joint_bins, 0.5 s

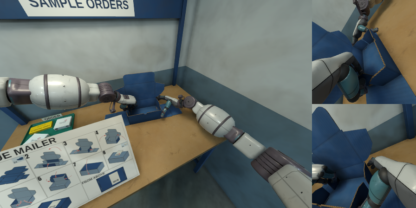R joints 75 32 -54 83 95 -38 24, 818 25 36, -23 82 -52, 96 27 -1, 119, tips 20 -43 133, 30 152 138, 6 153 139. L joints 126 54 -119 104 66 -28 3, 781 226 44, 28 18 -94, -55 84 -1, 0, tips 23 -46 132, 28 -65 136, 9 -56 78. Torso joints 425. Base. Head 3 40. Camera 224 4 568, 77 4 -64, 5 -100 0

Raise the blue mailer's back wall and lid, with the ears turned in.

128 128 128 128 128 128 128 255 128 119 118 128 118 134 128 118 134 128 128 128 128 127 128 129 0 128 128 128 128 128 128 128 128 128 128 128 128 128 128 128
